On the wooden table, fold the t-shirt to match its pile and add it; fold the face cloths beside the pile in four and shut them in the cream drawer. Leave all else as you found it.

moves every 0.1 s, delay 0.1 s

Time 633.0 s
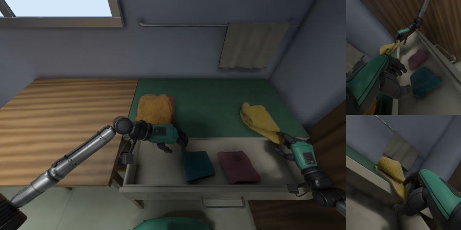C548 R615629324494561579495420560038t515510625i515583626m506544574r491540566l478539559e615573203 L505618308534594502406534493035t515478625i521429626m504429625r487428622l472426609e407588250 E500541

R499499507
R500499508
R500499508
R500498507501500500500t500501500
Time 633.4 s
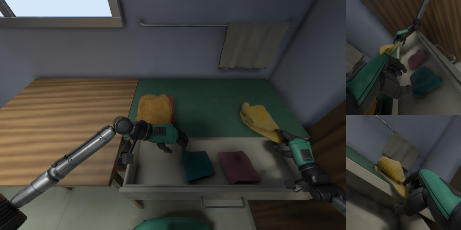C548 R615629327494560580496420560038t515510625i515583626m506544574r491540566l478539559e614575206 L505618308534594502406534493035t515478625i521429626m504429625r487428622l472426609e407588250 E500541

R500498504
R500497502t500502500i500498500
R500496501t500505500i500496500
R500494500t500501500i500499500
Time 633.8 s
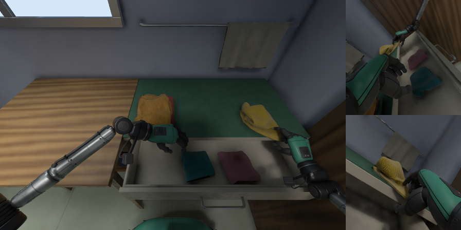C548 R615628329494559580496419559037t515511625i515583626m506544574r491540566l478539559e614575207 L505618308534594502406534493035t515478625i521429626m504429625r487428622l472426609e407588250 E500541

R500493499t500502500i500497500
R500493498t501513498i501487498m500500498r499500498l500500498
R500493497t500503500i500496500m499500500r499500500l501500500
R500494496t500502500i500497500
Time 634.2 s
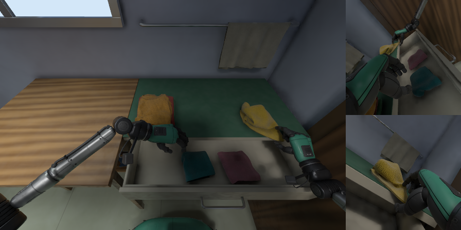C548 R615626329494559580496419559029t515516624i515577625m506544574r490540565l478539559e615574206 L505618308534594502406534493035t515478625i521429626m504429625r487428622l472426609e407588250 E500541

R500495497t500509499i500491499m500500499r500500499l500500499
R500497497t500501500i499500500m500500501r500500501l500500501
Rt500499500
hold
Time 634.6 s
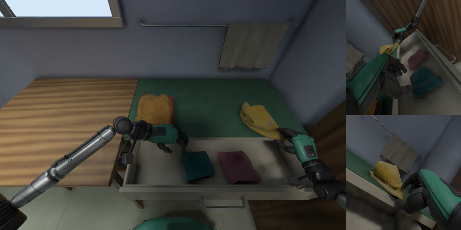C548 R615624328494559580496419559016t515524624i516569625m506544573r490540565l478539558e615573204 L505618308534594502406534493035t515478625i521429626m504429625r487428622l472426609e407588250 E500541

Ri500502500
hold
Rt500502500i500498500
R500500501t500505499i500495499m500500499r500500499l500500499
R499501502499500500500t500502500i500499500m501500500r501500500l501500500
R499501503498500500500t500502500i500498500r501500500
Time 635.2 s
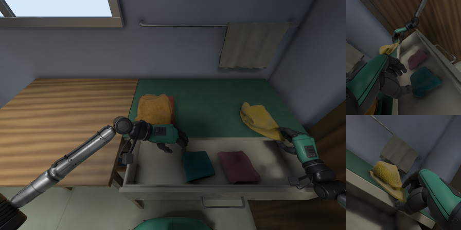C548 R615624328494559580496419559022t515521624i515573625m506543574r490540566l479539560e615573204 L505618308534594502406534493035t515478625i521429626m504429625r487428622l472426609e407588250 E500541

R500500502498500500500t501512498i501488498m500500498r500500498l500501498
R500500500498500500500t500503500i500497500m499500500r499500500l500501500
R500500499498500500500t500501500i500499500
Rt501509498i501491498m500500499r500500499l500500499
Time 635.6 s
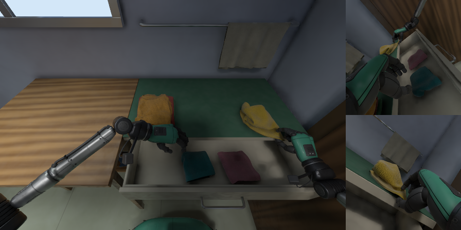C548 R615624328494562579496421561009t516529623i516565624m506543573r490540565l479540558e616572204 L505618308534594502406534493035t515478625i521429626m504429625r487428622l472426609e407588250 E500541

R500500499t500501501i500498501m500500501r500500501l500499501
R500500498t499501501i499499501
R500500498t499498501i499502501m500500501r500500501l500500501
R500500498t501513496i502487496m500500498r500501498l500501498
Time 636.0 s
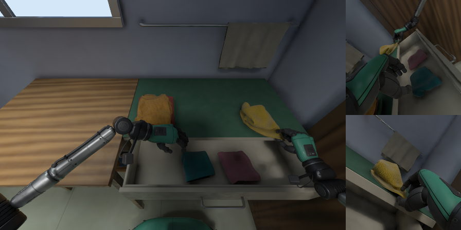C548 R615624328494562578496422562008t515530624i516564625m506543574r490540566l478539560e616572204 L505618308534594502406534493035t515478625i521429626m504429625r487428622l472426609e407588250 E500541

R500501498t500503500i500496500m500501500r500501500l501500500
R500501498t500502501m500500501r500500501
Ri499502502
R500500498t500501501i500498501
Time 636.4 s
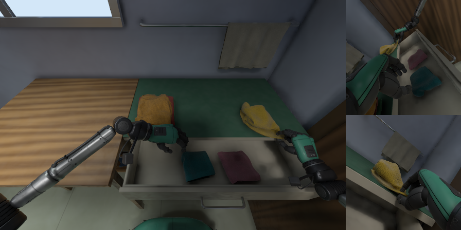C548 R615625327494562578496422562000t516536623i516557624m506544573r490541565l479539559e616572203 L505618308534594502406534493035t515478625i521429626m504429625r487428622l472426609e407588250 E500541

Rt500504499i500495499r500500499
Rt501516495i502484494m500500497r500500497l500500498
Rt500504500i501496500m500501500r500500499l500501500
Rt500499501i500500501r500500501
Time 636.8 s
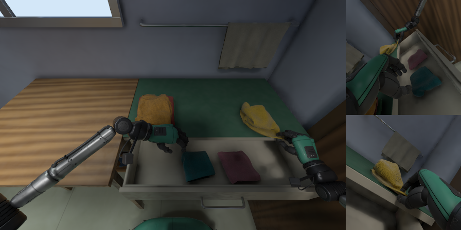C548 R615625327494562578496422562000t516538624i516555625m506543574r490540565l479539559e616572203 L505618308534594502406534493035t515478625i521429626m504429625r487428622l472426609e407588250 E500541

Rt501512495i502488495m500500499r500501500l500500499
Rt503528487i505473486m500500497r500500497l500500497
Rt504535482i507466480
Ri507467481m500500497r500500497l501500497
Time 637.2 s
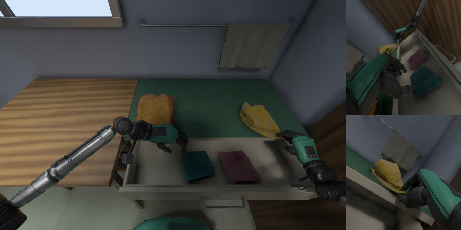C548 R615625327494562578496422562000t516539624i516553625m506544572r490541564l479539558e616572203 L505618308534594502406534493035t515478625i521429626m504429625r487428622l472426609e407588250 E500541

Rm500500497r500500497l501501498
Rt504534482m500500497l501501498
Rm500500497r500500497l500500498
Rm500500497l500500498
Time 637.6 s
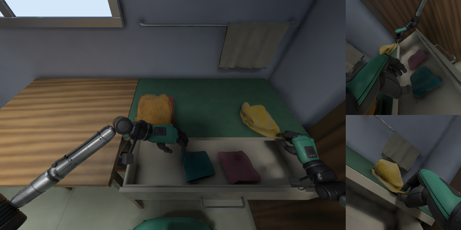C548 R615625327494562578496422562000t516540624i517552625m506544569r490540561l479540555e616572203 L505618308534594502406534493035t515478625i521429626m504429625r487428622l472426609e407588250 E500541

Ri507467480m500500497r500501497l500500498
Rm500500497l500501498
Rm500500497
R500499500m500501498r499501499l500501499 L500499500
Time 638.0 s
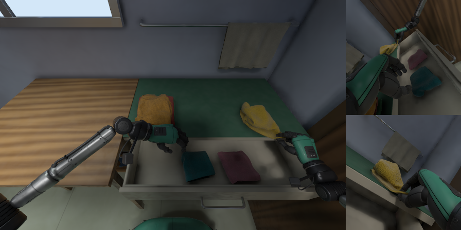C548 R615625327494562578496422562000t516540624i517552625m506544565r490541558l479540552e616572203 L505618308534594502406534493035t515478625i521429626m504429625r487428622l472426609e407588250 E500541

R499492501499500499500l500501499 L498493500500498500500
R498484503498500499500r500501499 L497486500500495501500i500499500m500499500r500499500l500499500
R497476505497501499500r500501499 L494480500500493501500
R495470506496501500500 L492476500500491501500t500501500l500498500
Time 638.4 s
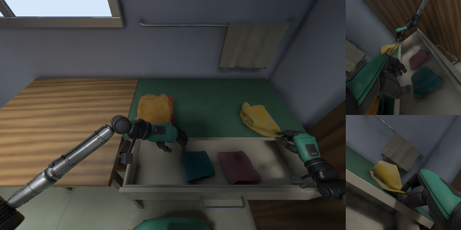C548 R615622327494564577495423563000t516540624i517552625m506545563r490542557l478542551e616571202 L505615308534594503406534490035t515478625i521429626m504428625r487428622l472426609e406588249 E500541

R494467507496501500500r500501499 L491476500497488502500i500499500
R494467508497501500500 L490478502495487502500t500502500i500499500m500499500r500499500
R494468509497502500500 L488479503495486502500
R493468510497502500500t504535482 L487480504495486502500i500499500l500499500
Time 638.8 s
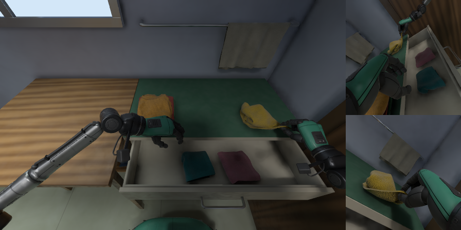C548 R613609330496568574496426568000t516540624i517552625m506545563r490543556l478542551e616569199 L501605309531595505409531474037t514479625i521427626m504427625r487427622l472424609e402585248 E500541

R492468510497502500500 L487481504495486502500
R492468509497502499500 L486482505495486501500i500499500m500499500r500499500
R491468509497502499500e487521507 L486484505494487502500
R490469509497503500500e487521511 L486486506494487502500t501501500i500499500l500499500
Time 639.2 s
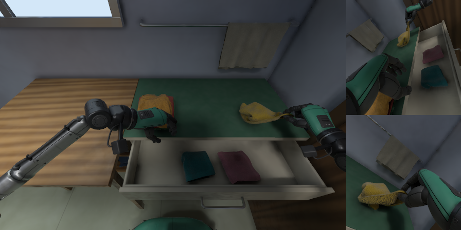C548 R610595334498571570498430571000t516540624i517553625m506545563r490543556l478542551e613574199 L495597310527596504416526453039t514480625i521426626m504427625r487426622l472424609e398582248 E500541

R489470508497503500500e488520515 L486488506495487500500
R489470507498504500500e489518517 L486489505495488498500m500499500r500499500
R487470507498505500500 L485490505494488496500t500501500
R485470508498505500500 L485491506494488496500i500499500
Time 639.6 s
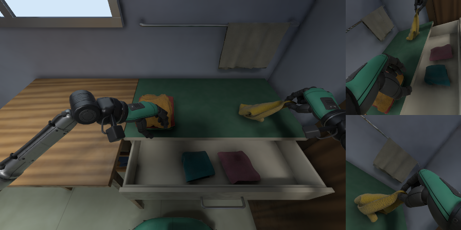C548 R605582338502574567501433574000t516540624i517553625m506545563r490543556l478542551e607583205 L489592313527596501427521435040t515481625i521426626m504426625r487425622l472423609e396580247 E500541

R483471508497505501500 L485492506494489496500
R482471507497505501500 L485492506494489496500t500501500m500499500r500499500l500499500
R480471507498505500500 L485493506494488495500
R479472506498505500500 L485493506494488495500t500501500i500499500
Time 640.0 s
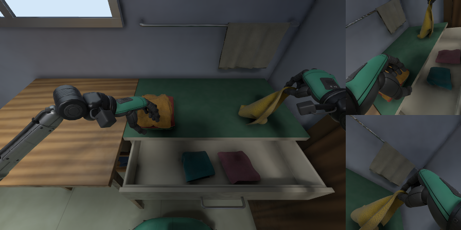C548 R599570341506577564508436576000t516541624i517553625m506545563r490543556l478542551e605587217 L482588315533594497441519422042t515481625i521425626m504425625r487424622l472423609e393578244 E500541

R479473506497506500500 L485493506494489496500l501499500
R479473505497506500500 L485494507494489496500t500501500m500499500r500499500
R478474505498505500500 L485495507494488496500
R477475504498505500500 L485495507494488495500t500501500i500499500l500499500
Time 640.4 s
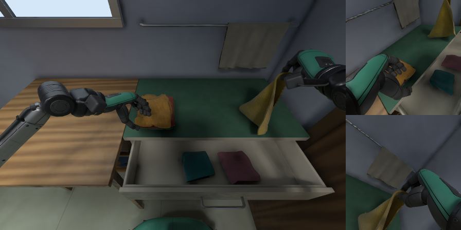C548 R590558343512579560515439578000t516541624i517553625m506545563r490543556l478542551e606586232 L476585318540591495456515411043t515482625i521424626m504424625r487423622l473421609e391577242 E500541

R477476502497505500500 L485495506495489495500
R477477501497505501500 L485496506495489495500t500501500m501499500r500499500
R476478501497505501500 L485496506496488494500
R475479501498505501500 L485496506497488493500t500501500i500499500m500499500l500499500
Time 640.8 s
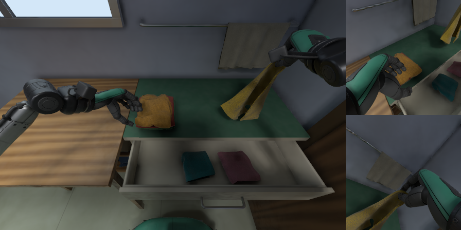C548 R580548344516581556521442578000t516541624i517553625m506545563r490543556l478542551e605582249 L470583321548588495473510404045t515483625i521423626m504423625r487423622l473421609e390576239 E500541

R475479500498505501500 L485496506498489493500t500501500
R474479500497506501500 L485497506498489493500t500501500r500499500l500499500
R473480500497506500500 L486497506498489493500t500501500
R472481500498506500500 L486497505498489493500t500501500i500499500m500499500l500499500
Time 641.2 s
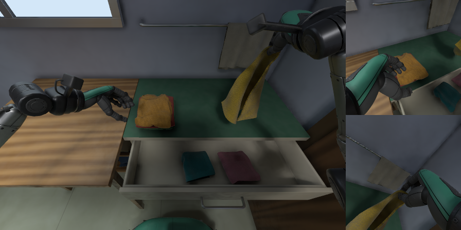C548 R569539344519583552529445578000t516541624i517553625m506545563r490543556l478542551e598576266 L464581324558582501492507401047t515484625i521422626m504422625r487422622l473420609e389576234 E500541

R471482500498506501500 L485497505498488494500
R470482501498505501500 L486498506498488494500t500501500r500499500l500499500
R474482502500503500500e446504523 L490499505499492495500
R485490501500502501500e418528510 L493499503499495496500
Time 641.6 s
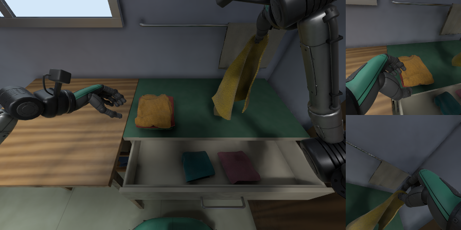C548 R557531344523585547536448577000t516541624i517553625m506545563r490543556l478542551e587568280 L458580327565576509510504401048t515485625i521422626m504421625r487421622l472419609e389578229 E500541

R492498499498503501500e434523501 L494499502499496497500
R493499499498503500500e469505502 L495500501499496498500
R492496499499503499500e488495504 L497499501500496498500
R491496500500503500500e489494505 L497499501500496498500
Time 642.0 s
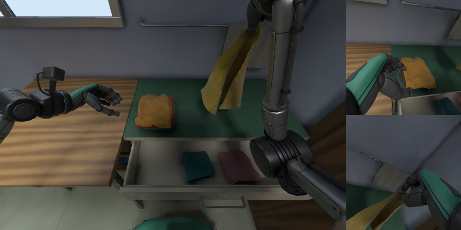C548 R552528344523586545539449577000t516541624i517553625m506545563r490543556l478542551e563574283 L455580328568573513517502401049t515485625i521422626m504421625r487421622l472419609e391579227 E500541

R488493500500503500500e481495504 L495499502499496498500
R485494500499503500500e474496503 L493500503499495497500
R489495500e481497501
L498500500500499499500
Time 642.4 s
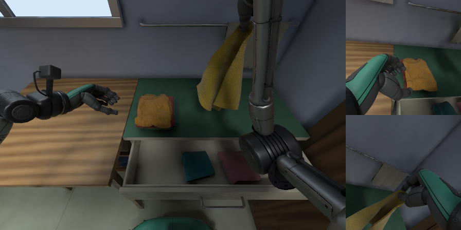C548 R546526344525587543543450575000t516541624i517553625m506545563r490543556l478542551e555572285 L453579329569570517523501403049t515485625i521422626m504421625r487421622l472419609e391580226 E500541

hold
hold
hold
hold
